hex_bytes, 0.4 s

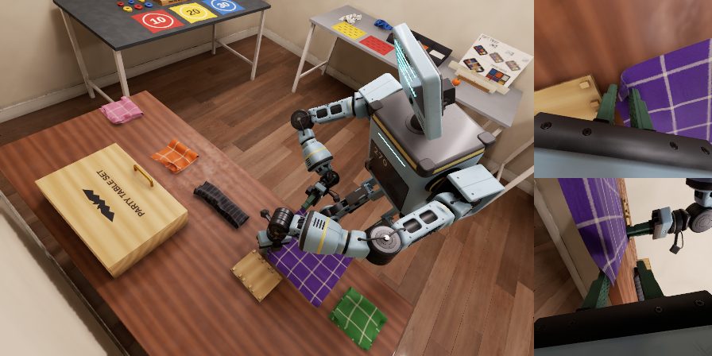R 346 988 669, -63 11 -76, -6 -99 -9, 41. L 193 987 468, -1 100 0, 96 1 26, 20. Base. Camera 1005, 15 76 63, 98 -19 0

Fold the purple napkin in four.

8017D4800800800800ABE800800800800800800DFD800800800
